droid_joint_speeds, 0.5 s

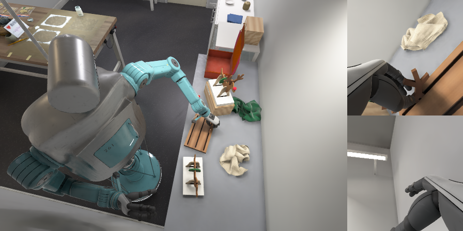R joints -16 11 -19 133 -157 -9 -156, 389 -90 428, 72 69 4, 39 -45 80, 96, tips 15 -12 123, 21 106 124, 4 106 125. L joints -9 62 -20 95 13 -37 55, 382 501 60, 3 15 -99, -97 -23 -6, 10, tips 16 -34 124, 21 -61 125, 4 -59 126. Torso joints 441. Base. Camera 472 -92 1108, -28 42 -86, 82 58 1

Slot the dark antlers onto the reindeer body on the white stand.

[0.00, 0.00, 0.00, 0.00, 0.00, 0.00, 0.00, 0.00, 0.000, 0.000, 0.000, 0.000, 0.000, 0.000, 0.000, 0.000, 0.000, 0.02, -0.04, -0.02, -0.05, -0.02, 0.03, -0.02, 0.97, 0.000, 0.002, 0.001, 0.000, 0.012, 0.000, 0.000, 0.006, -0.001, 0.000, 0.000, 0.000, 0.000]
